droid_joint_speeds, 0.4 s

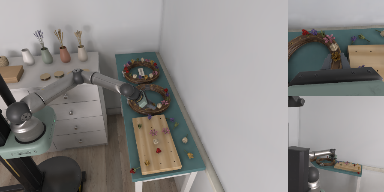R joints -48 88 -96 91 -57 -66 -54, 765 49 69, 71 5 -70, 7 -100 0, 28. Torso joints 441. Base. Camera 541 -793 928, 14 73 -67, 98 -17 2

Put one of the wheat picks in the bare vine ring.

[-0.01, 0.03, 0.05, 0.02, 0.05, 0.03, -0.03, 0.76, -0.001, 0.000, 0.000, 0.000]
